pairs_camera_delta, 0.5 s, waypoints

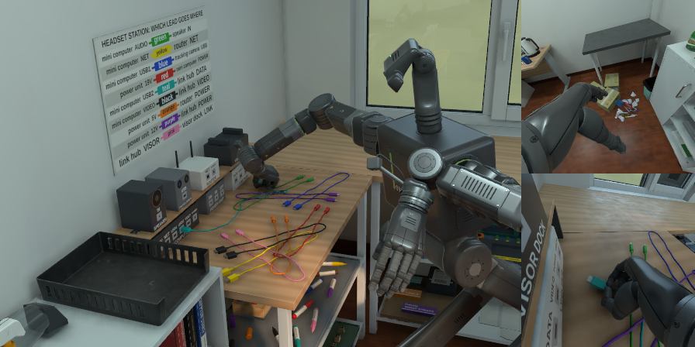R 7 50 2272, -18 71 68, 84 -25 48, 0, tips 18 38 106, 19 53 108, 6 44 64, -10 41 57, -22 41 51. L 226 188 1186, -35 83 43, 19 -38 90, 96, tips 15 12 123, 21 -106 124, 4 -106 125, -13 -107 122, -28 -104 102. Base. Camera 907, -6 -92 -38

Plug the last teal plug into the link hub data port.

R: position x=-4 y=-26 z=-17 rotation rx=-0.9 ry=-4.1 rz=-1.7 thumb thumb_x=+2 thumb_y=+15 thumb_z=-9 index index_x=+3 index_y=-14 index_z=-8 middle middle_x=+0 middle_y=+1 middle_z=-2 ring ring_x=-1 ring_y=+1 ring_z=+0 little little_x=+0 little_y=+1 little_z=+0 | L: position x=+0 y=+0 z=+0 rotation rx=+0.0 ry=+0.0 rz=+0.1 middle middle_x=+0 middle_y=+0 middle_z=+0 | base forward=+0 left=+0 turn_left=+0.0
